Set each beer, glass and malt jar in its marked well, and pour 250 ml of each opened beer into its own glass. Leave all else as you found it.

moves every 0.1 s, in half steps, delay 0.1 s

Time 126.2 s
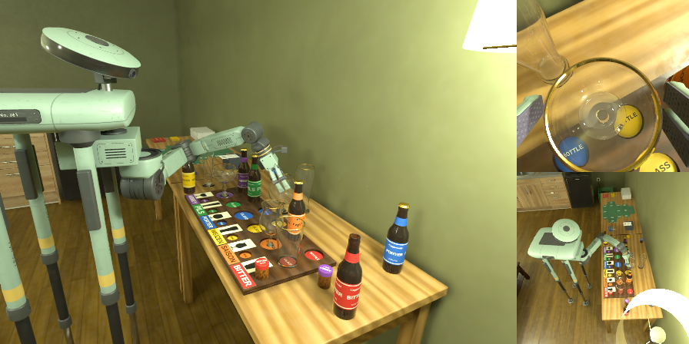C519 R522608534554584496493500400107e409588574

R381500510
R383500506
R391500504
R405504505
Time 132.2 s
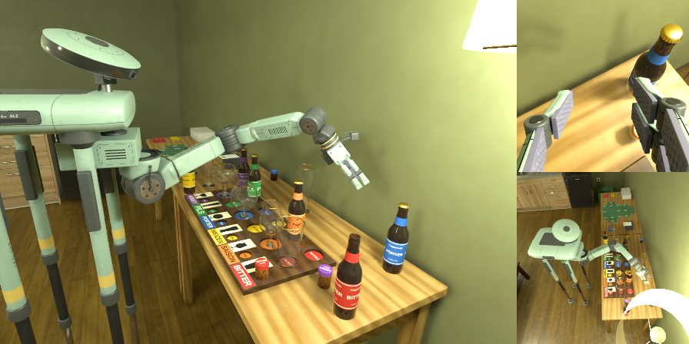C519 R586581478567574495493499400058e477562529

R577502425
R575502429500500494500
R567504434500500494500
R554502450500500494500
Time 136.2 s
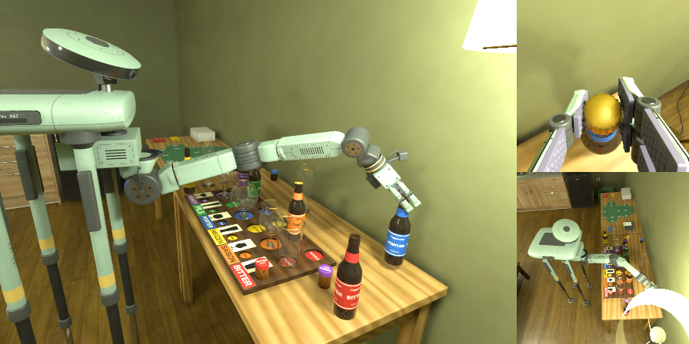C519 R612589455571570495493500400029e491568499

R464494534498498500500
R442492556498496500500
R429492565498494502500
R419494575500494502500
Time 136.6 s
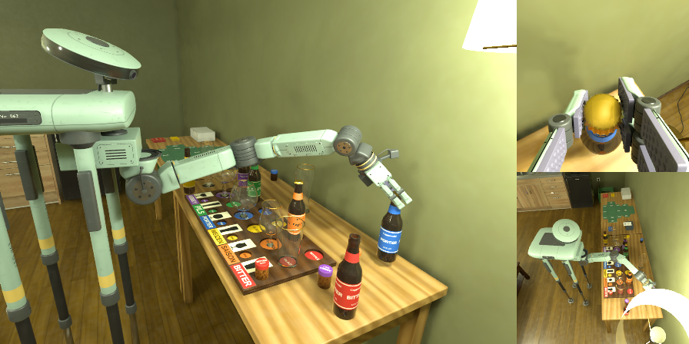C519 R604588463571570495495498400029e485566516

R416492576500494500500
R416492578500494500500
R416494578500494502500e438498588
R418494577500494502500
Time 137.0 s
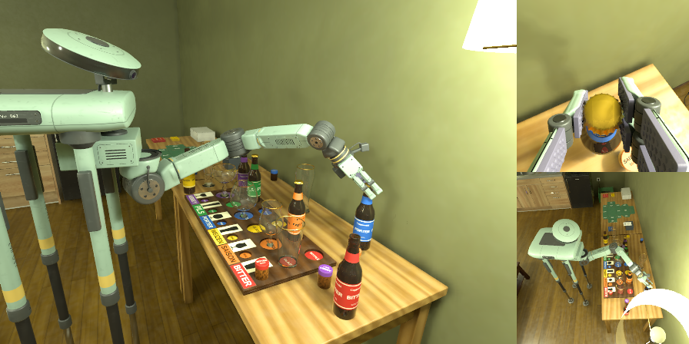C519 R585587480571570498499498400029e473564537

R416494576500494500500
R419492575500494500500
R418494577500494500500
R421494575500494502500
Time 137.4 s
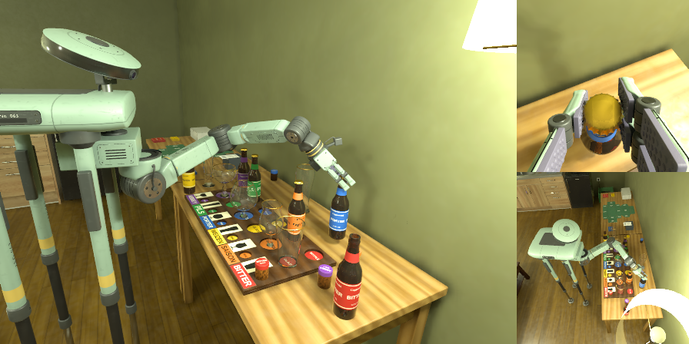C519 R570587494571570501503498400029e457564552

R421494575500494502500
R419494575500492500500
R421494573
R421494573500494500500
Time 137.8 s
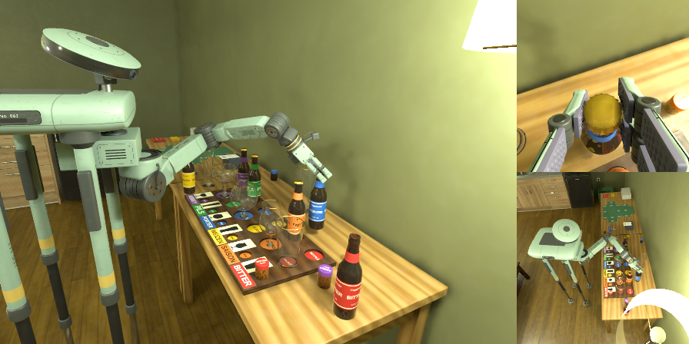C519 R552586511571570504508498400029e440566563

R423494573500494502500
R423494573500492500500
R423492571500494500500
R425494569500494500500
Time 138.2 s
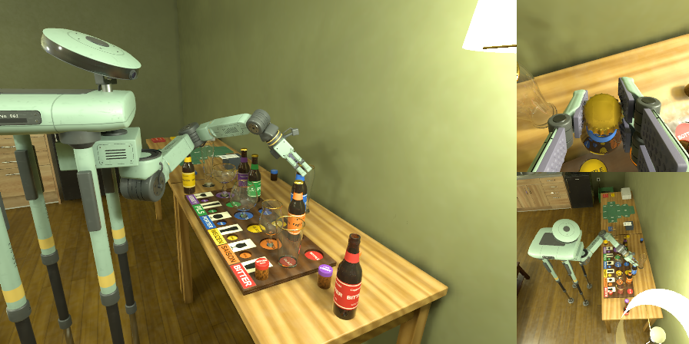C519 R537585525571570507512498401029e422569570

R425494569500494500500
R425494571500494500500
R427494567500494500500
R429496565
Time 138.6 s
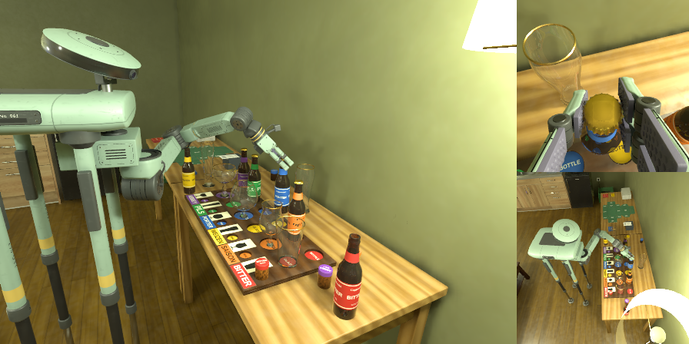C519 R524585537571570509515498401029e404574572

R432502561500496500500
R453516543500496500500
R474532522
R491526507
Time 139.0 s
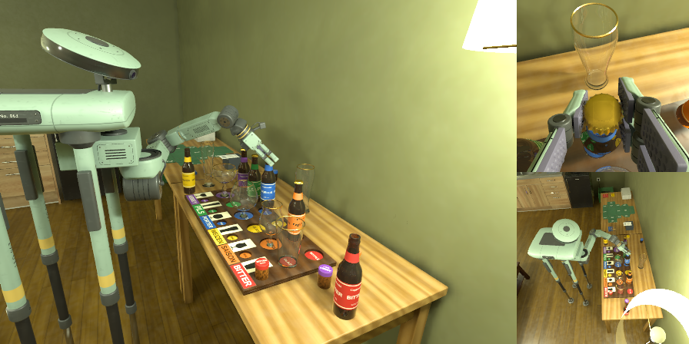C519 R512588548571570512518498402029e391580572

hold
hold
R498496500
hold
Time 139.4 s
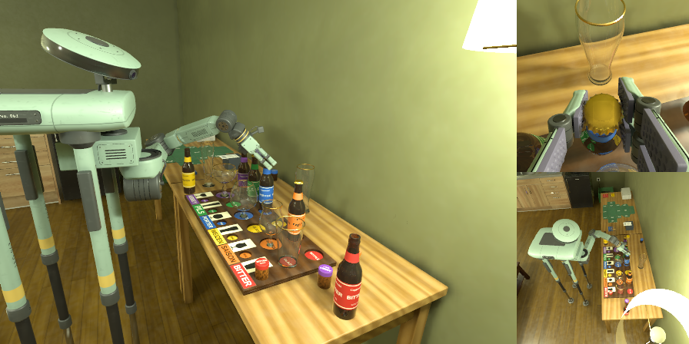C519 R512590549570570512518498402029e391581572

R498502502
R498504502
R498508500
R500508500
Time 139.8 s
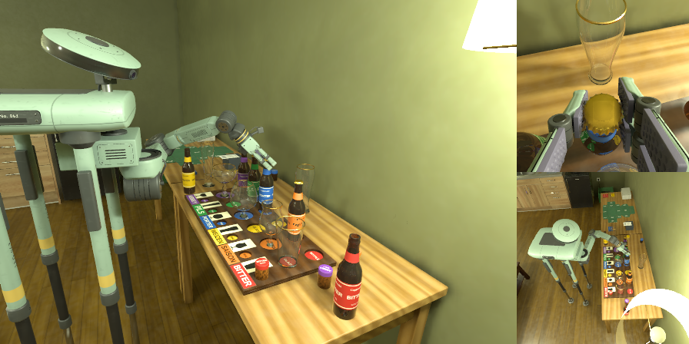C519 R511591549570570512518498402029e390582572

R500508500
R498508500
R498508498
R498508500
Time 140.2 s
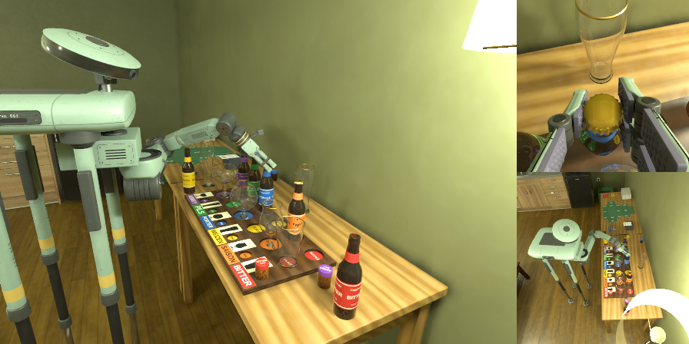C519 R511593549570570512518498402029e390583573

hold
R498500500
hold
hold
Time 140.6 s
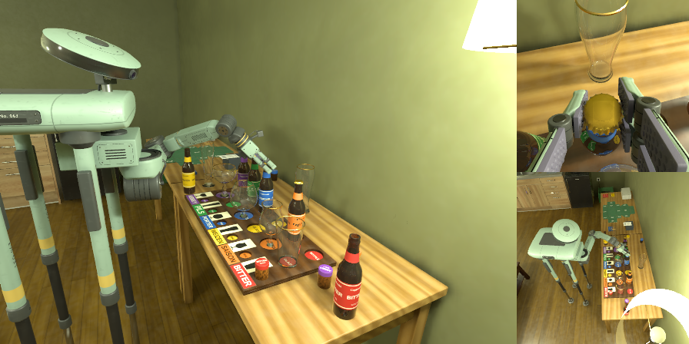C519 R511594549571570512518498402029e390584573

R500502500500500502523
hold
hold
hold
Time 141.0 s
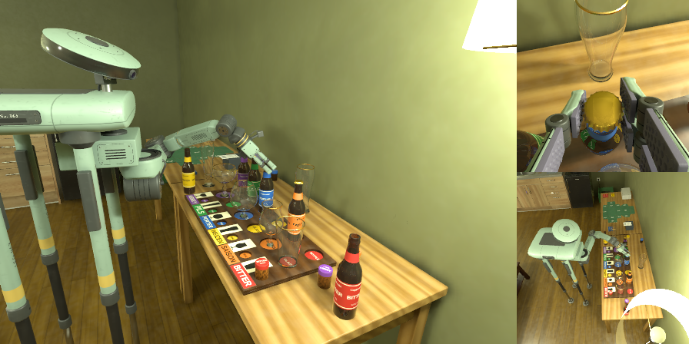C519 R511594549570570512518498402039e390583573

hold
hold
hold
hold
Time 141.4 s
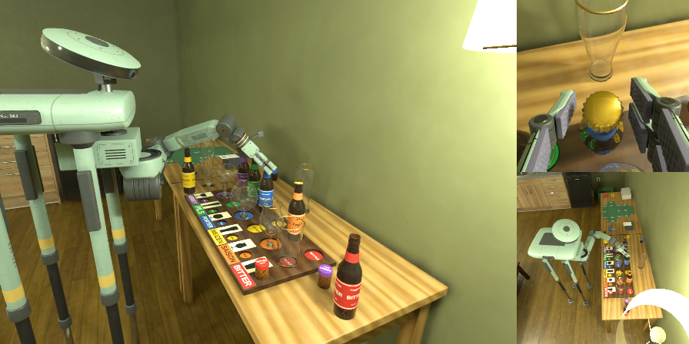C519 R511594549570571512518498402052e390583573

R498480500
R500458500500500500505
R504442500502500502500
R516444503502500506517
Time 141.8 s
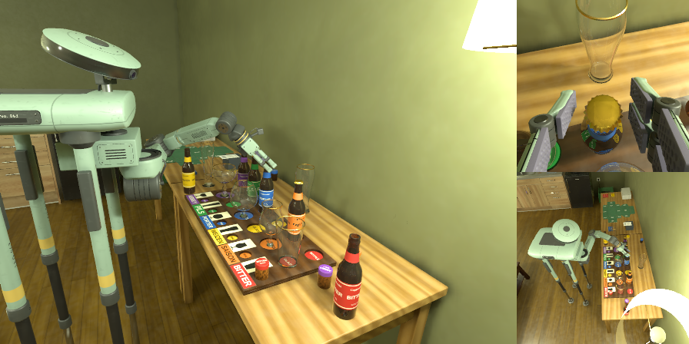C519 R512587549570571512518499402057e392579572

R547468511499500510500
R579492518499500512521
R591508518499500514500
R589510516499500512516
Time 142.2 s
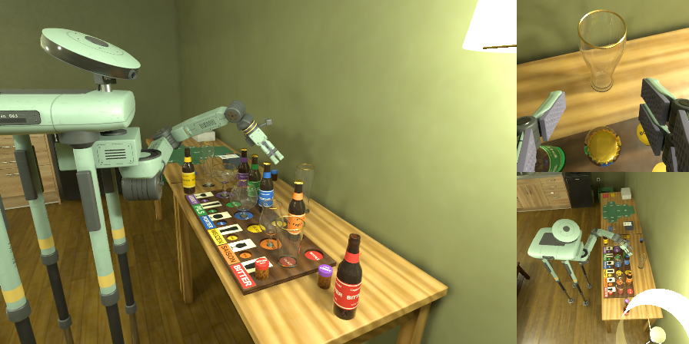C519 R525584552563577511518500402082e407571572

R585510518497498512500
R579512518497498510516
R577512517499500510500
R571510515499500510511
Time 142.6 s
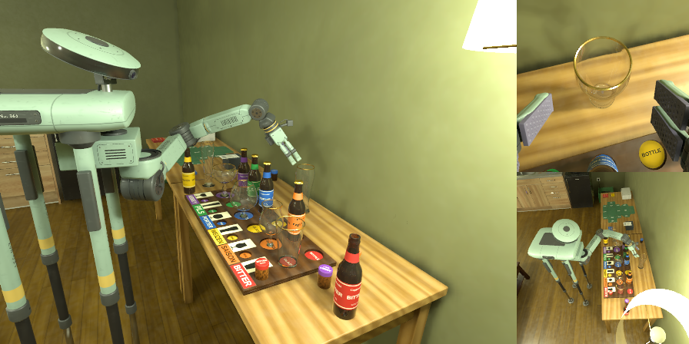C519 R540585555557581510519499402100e425567568

R561508512499500508500
R549508511500500506500
R528506508
R510502503
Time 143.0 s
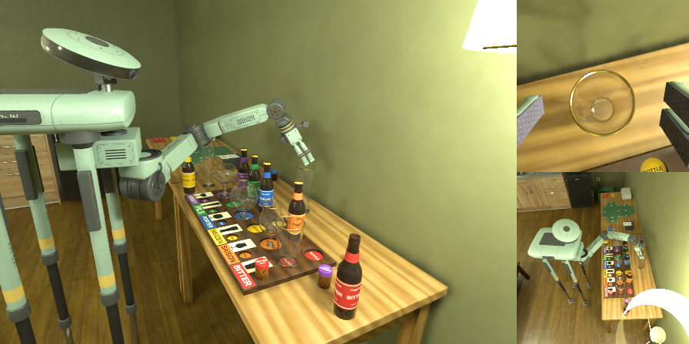C519 R551587557552585509518499402107e436566565

hold
hold
R502522500500498500497
R504542500502498500496
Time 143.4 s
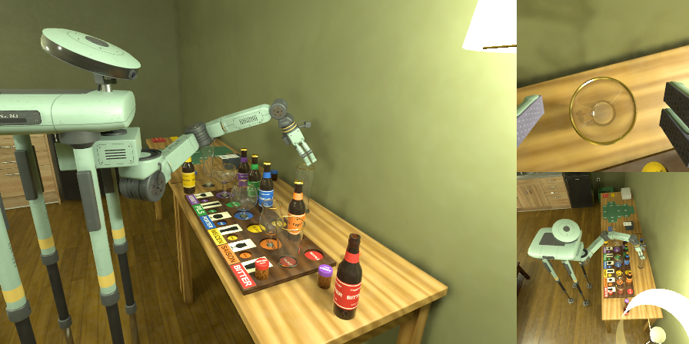C519 R552587557553585510518500402107e436567565

R504554502
R504554502
R504548500
R502540500
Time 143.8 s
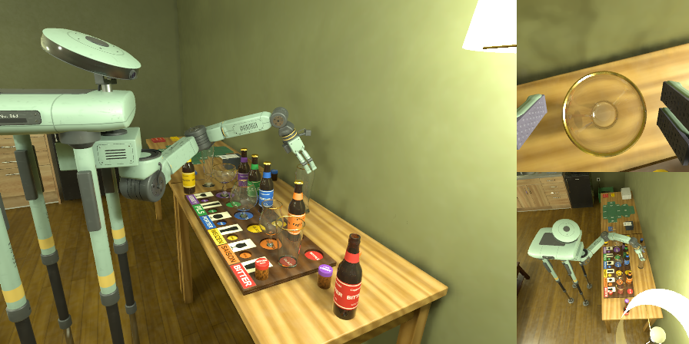C519 R553598557552585511519501402103e435572566

R502522500
R500508500500500500497
hold
R500500500500500502467
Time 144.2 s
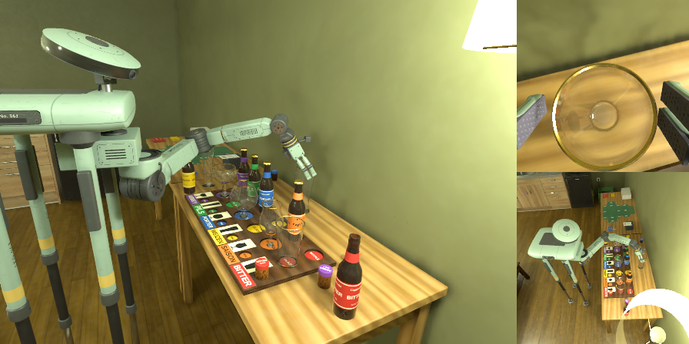C519 R553602557552584511519501402101e435573567

hold
hold
hold
hold
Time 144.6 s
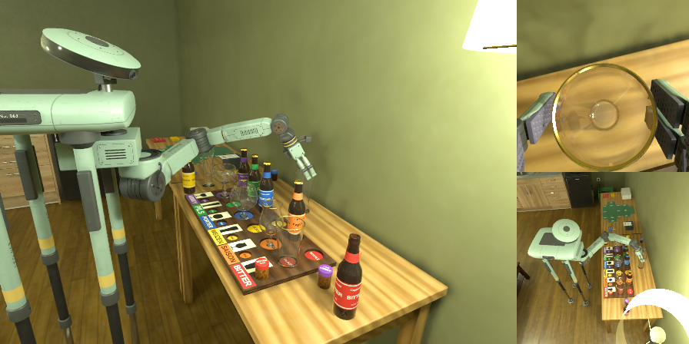C519 R553602557552585511519501402080e435573567

hold
hold
hold
R500494500
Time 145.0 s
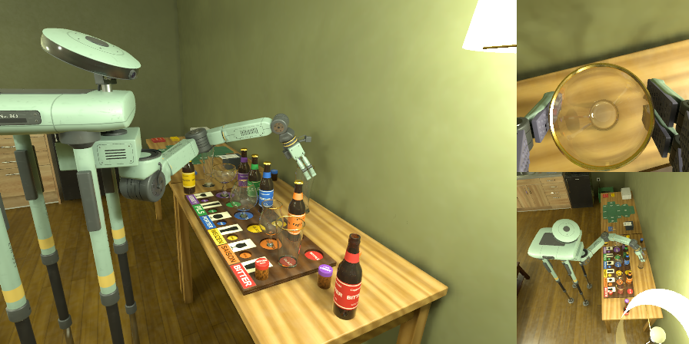C519 R553602557552585511519501402080e435573567

R500488500
R500476500
R500466500
R500464500
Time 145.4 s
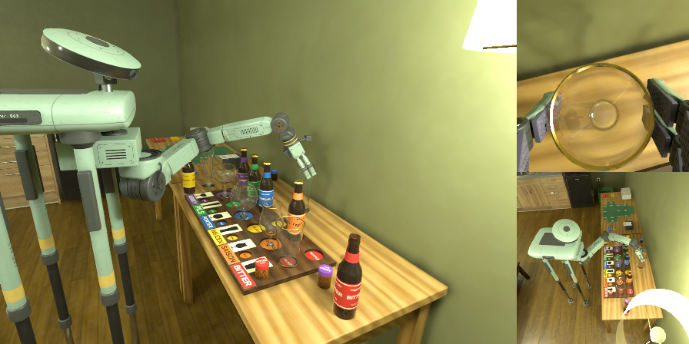C519 R553598558551585511519501402080e436571566

R498468500
R498480498
R498490500
hold
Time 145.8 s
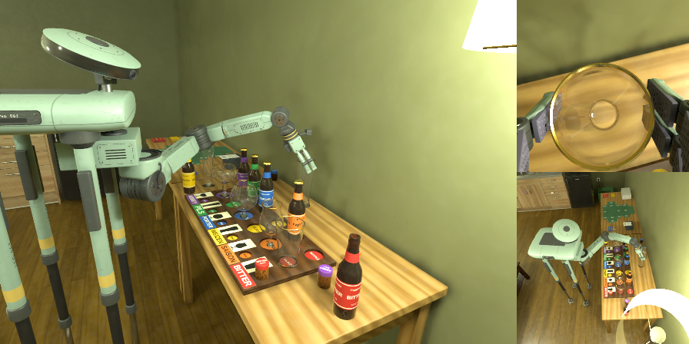C519 R553594557552585511519501402080e436569565

hold
R489496483
R476494464
R464490445
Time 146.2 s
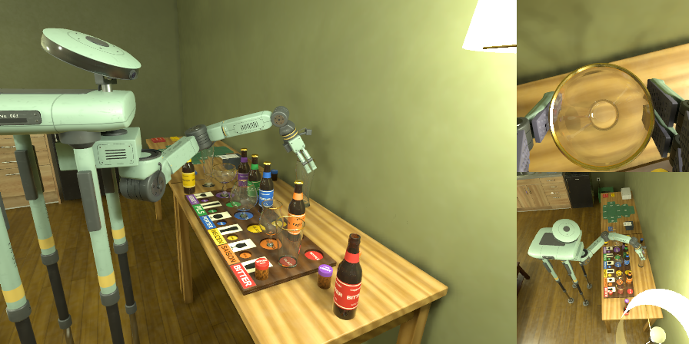C519 R551594554552585511519501402080e434568566

R455486433e476492506
R447484420500502500500
R446486416
R446486418
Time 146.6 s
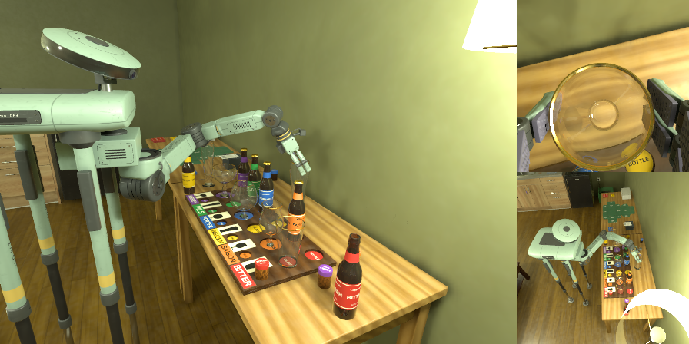C519 R541592539552585511519501402080e429566567

R453488429
R462490443
R473494458
R486496477
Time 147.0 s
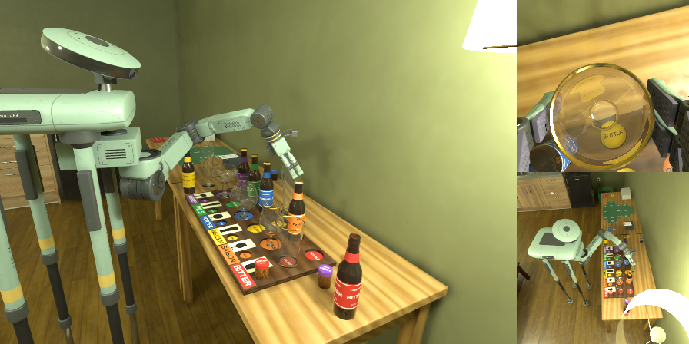C519 R533590527552585511519501402080e427563566

R495496492
hold
hold
B496499500
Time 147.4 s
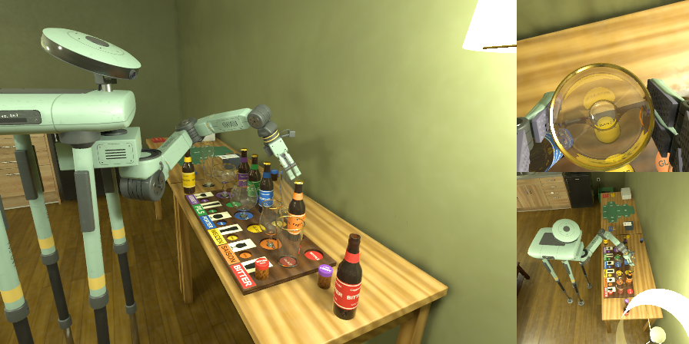C519 R532590526552585510518501402080e427562566

B485498500
B469495500
B454493501
B445491501
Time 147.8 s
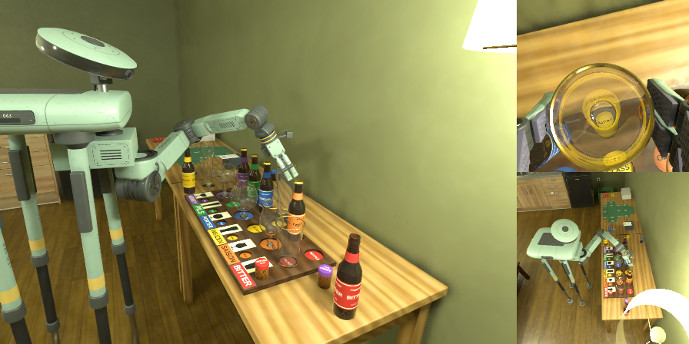C519 R525590522552585510518501402080e417562562

B443491501
B448492501
B458494501
B473496500
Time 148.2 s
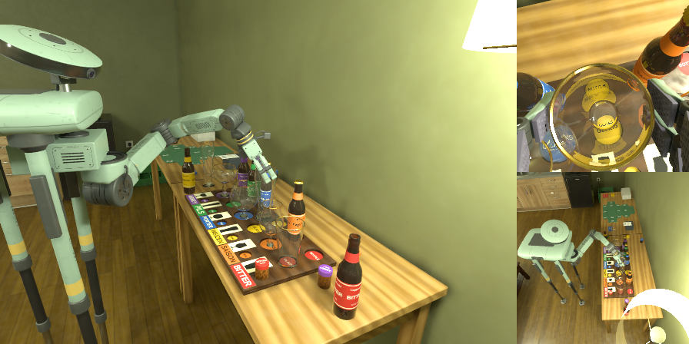C519 R502590512552585511519501402080e397562552

hold
hold
hold
hold
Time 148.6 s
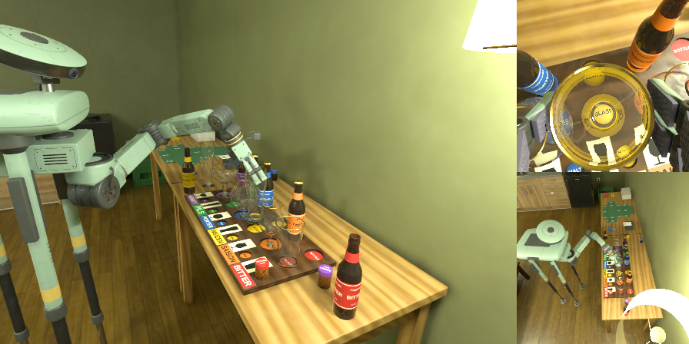C519 R500590511552585511519501402080e395562551

hold
hold
hold
hold
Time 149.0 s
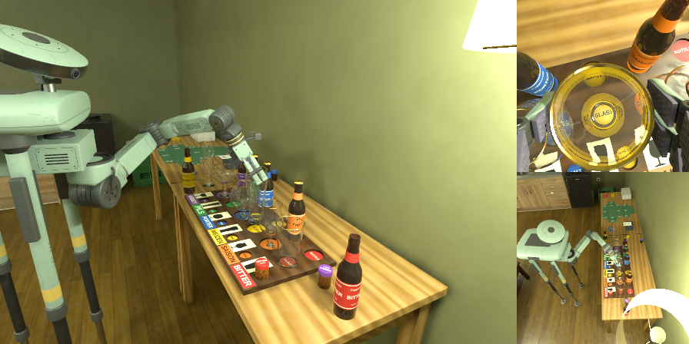C519 R500590511552585511519501402080e395562551

R500508496
R500518494
R500524496
R500522500502500500500
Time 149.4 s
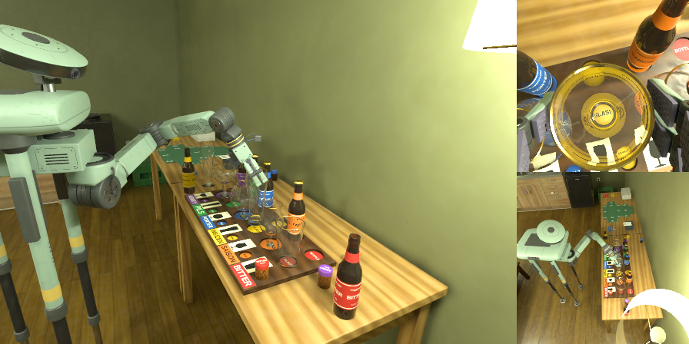C519 R500593510552585511519501402080e395563552

R498514500
hold
hold
hold
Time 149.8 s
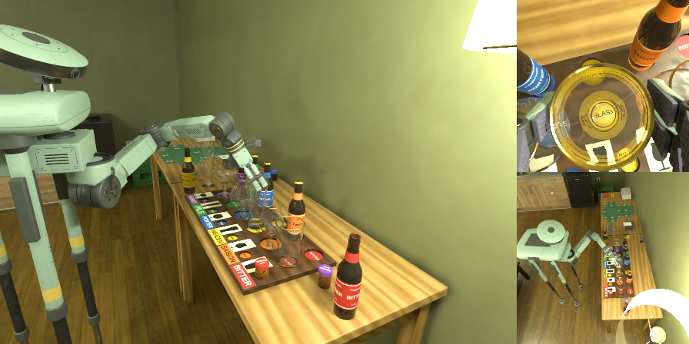C519 R500595510552585511519502402080e395564552

R500498500
R500502500
R500506500
R500508500
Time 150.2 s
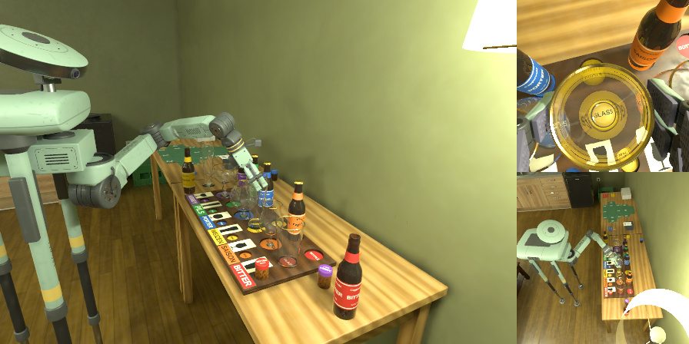C519 R500596510552585512519502402080e395564552

R500508500
R498508500
R498508500
R500508500
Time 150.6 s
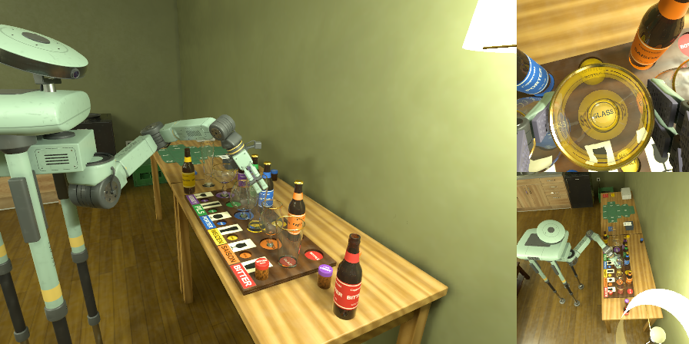C519 R500598510552585512519502402080e395565552

R500508500
hold
hold
hold
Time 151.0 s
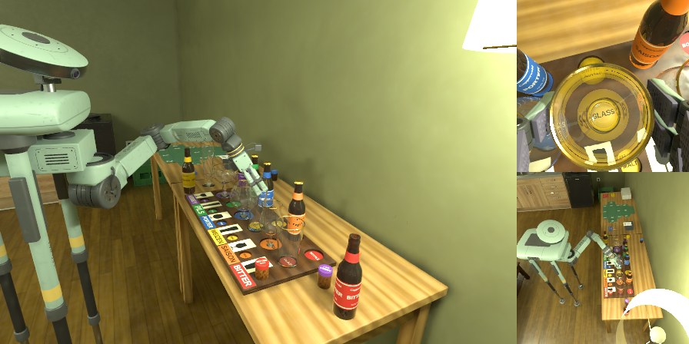C519 R501600510552585511519502402080e395566552

hold
R498502498
R498504498
R500498500
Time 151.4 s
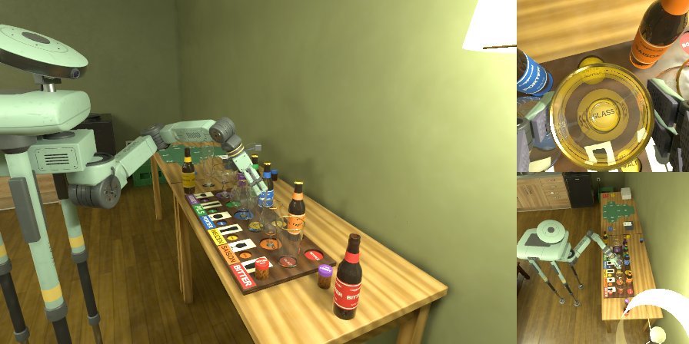C519 R500600510552584512519502402080e395566552

hold
hold
hold
hold
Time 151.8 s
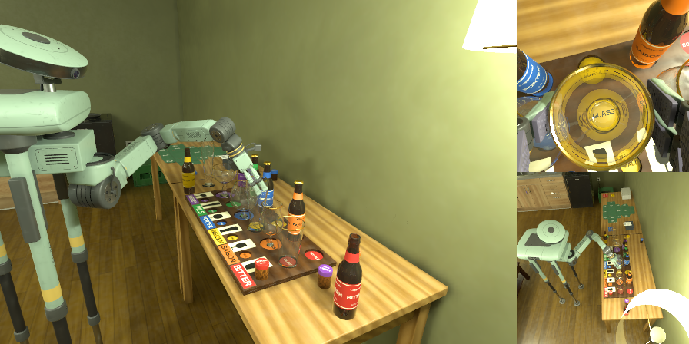C519 R501600510552585511519502402080e395566552

hold
R500500500500500500521
hold
hold
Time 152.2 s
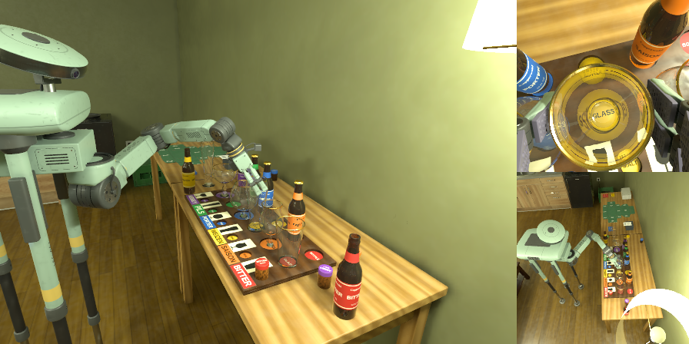C519 R501600510552585512519502402085e395566552

hold
hold
hold
hold
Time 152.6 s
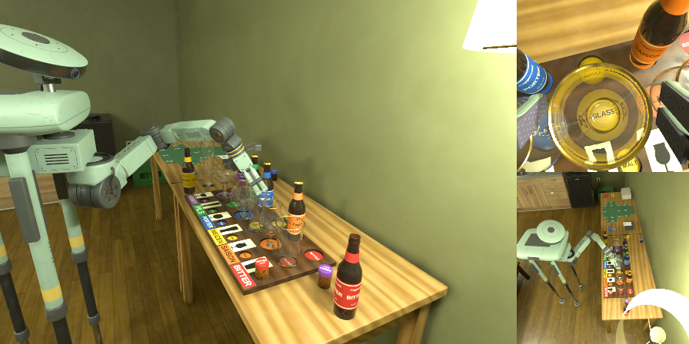C519 R501600510552585511519502402101e395566552

hold
R500478500498500500500
R500456498498500500494
R503440484
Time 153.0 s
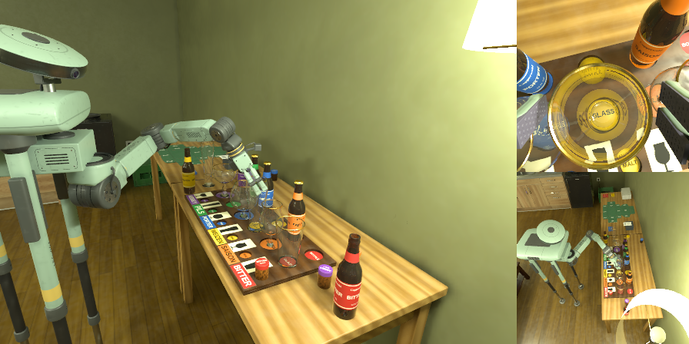C519 R501597510552585511519501402101e395564552

R512440469498498500481
R532460442498496500500
R550482421498494500478e579474459
R561496406500494500500e604498453
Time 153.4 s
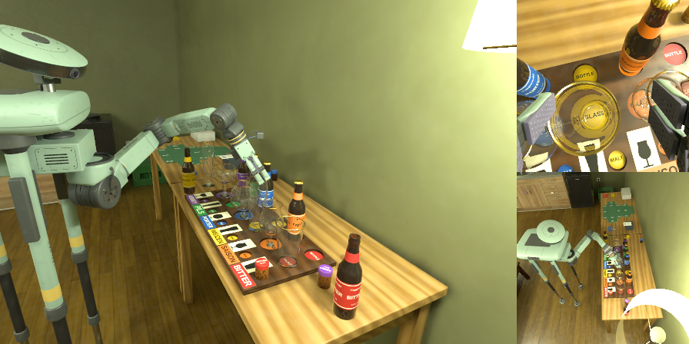C519 R505587502552585511520500402081e405558546

R563500406500494500490e604502447
R562502410500494500500e596498441
R562498410500492498500e597510435
R563500408500492498500e591510428
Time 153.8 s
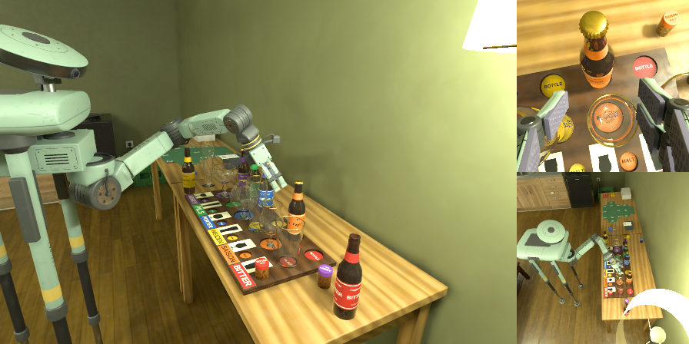C519 R518587482551585513525500403067e426559533

R563500408500494498500e582502422
R562498410500494498500
R563498406500494498500
R563502408500494500500
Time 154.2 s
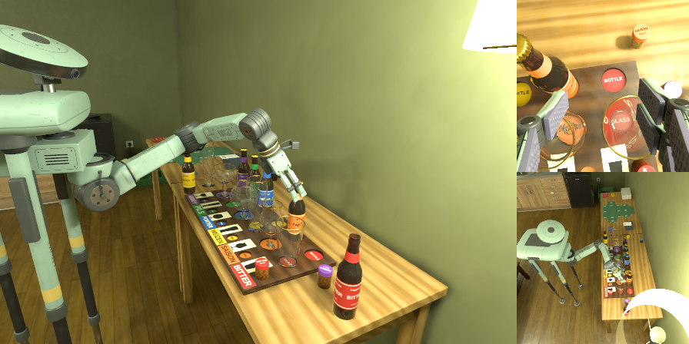C519 R532587461550585516531500405067e442558515

R562506410500494498500
R560518412500494498500
R556536418500492498500
R547558435500492498500
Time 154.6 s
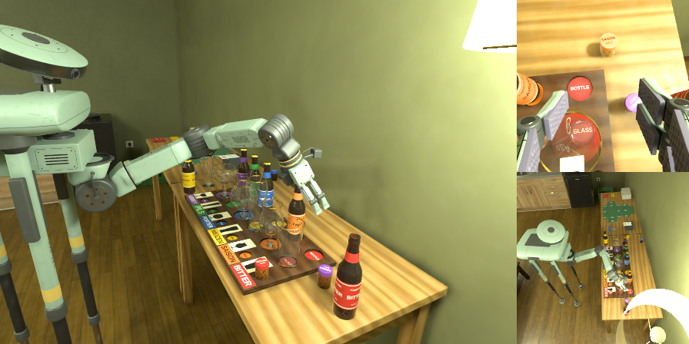C519 R544591442549585519536500407067e453559494

R535574452500494498500
R524586468500494498500
R515586481500494498500
R507586492498494498500
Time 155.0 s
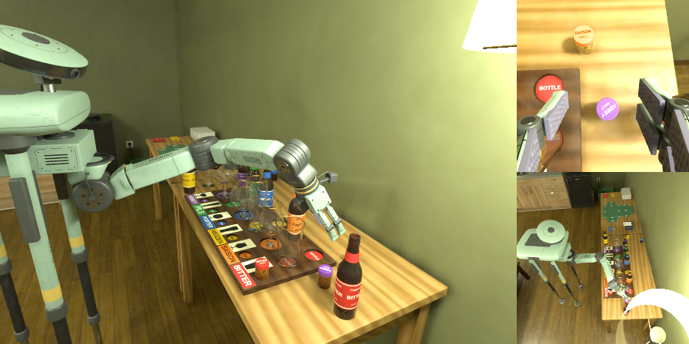C519 R549605435548585521540500408067e458567486

R502580498498496500500
R500568500500496500500
R500552500
R498530498
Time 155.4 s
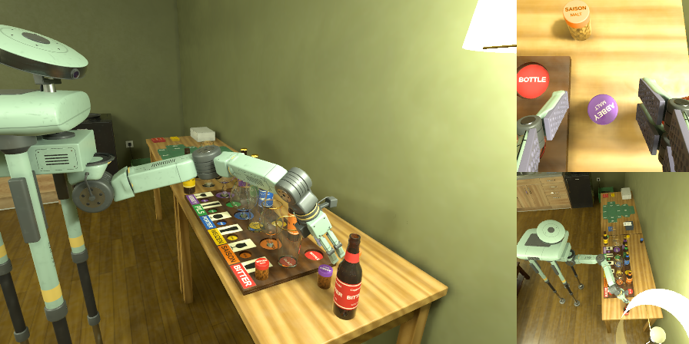C519 R550620434548585523543500410067e460573487

R500510502
hold
hold
R502516500500500500497
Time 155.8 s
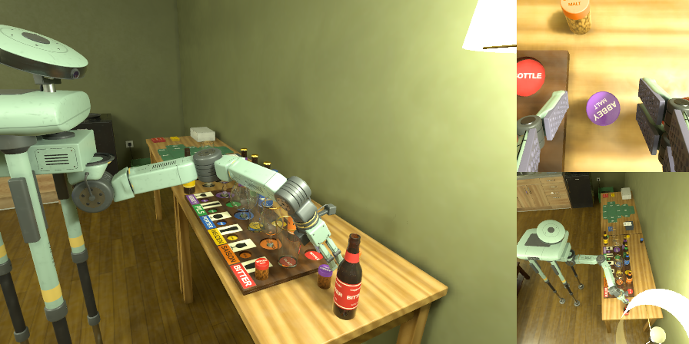C519 R550623434548585523543500410067e460574487

R506534502
R506550504500498500496
R506550502500498500497
R504542502500500500500
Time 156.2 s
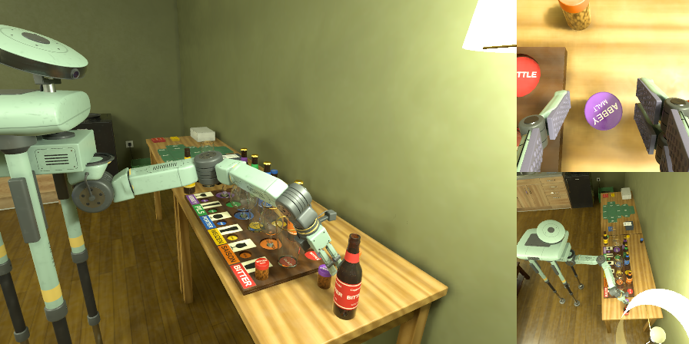C519 R551630435548585523544500410061e460578487

R504534502
R502518502
hold
hold
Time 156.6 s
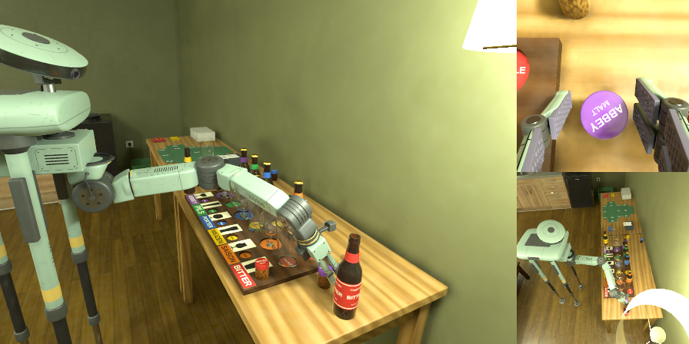C519 R552636435548585523544500410061e461581487

R500500500500500500468
hold
hold
hold
